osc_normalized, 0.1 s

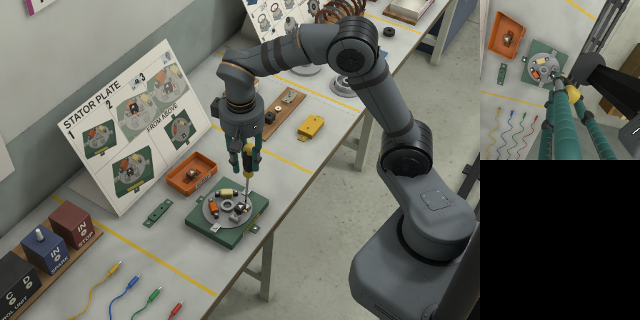R 511 88 209, -2 -7 -100, -25 -97 8, 38. Base. Camera -126 826 1274, 45 -51 -73, -74 -67 1

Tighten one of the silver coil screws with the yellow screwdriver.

[-0.003, 0.006, -0.003, -0.001, 0.004, 0.331, 0.65, 0.000, 0.000, 0.000]
